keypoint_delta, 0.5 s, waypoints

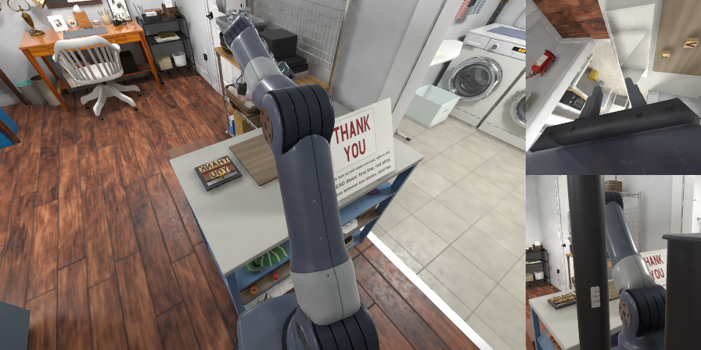R 92 339 595, 65 75 -11, -44 49 75, 44. Base. Head -12 47. Camera 688, 0 73 68, 100 0 0

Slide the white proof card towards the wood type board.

done
